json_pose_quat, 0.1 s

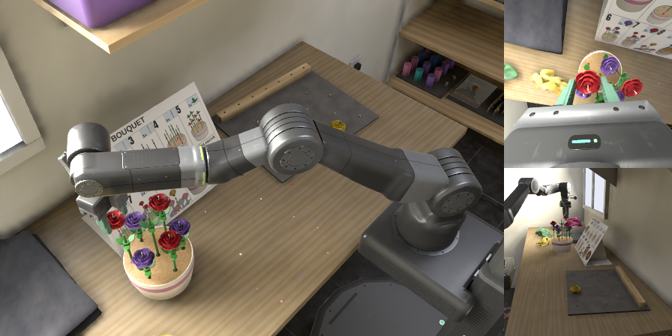R 534 573 1089, 0 0 -100, 30 -95 0, 47. Base. Camera -121 824 1988, 45 -47 -76, -72 -69 0
{"arm": {"position": [0.534, 0.573, 1.089], "rotation": [0.000, -0.988, -0.154, -0.002], "gripper": 0.047}, "base": [0.000, 0.000, 0.000]}

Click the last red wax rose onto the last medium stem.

{"arm": {"position": [0.531, 0.572, 1.087], "gripper": 0.041}}
